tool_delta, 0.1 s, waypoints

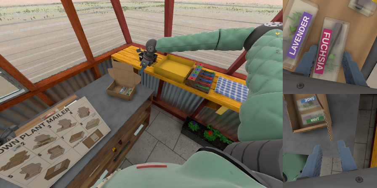R 6 436 655, -31 95 9, 34 2 94, 30. L -678 652 170, 15 94 31, 91 -1 -41, 47. Base. Head -13 47. Camera 1480, 0 74 68, 100 0 0

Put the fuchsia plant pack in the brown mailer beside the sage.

R500500500500500500500 L525505466500500499497 B500500500 E500499
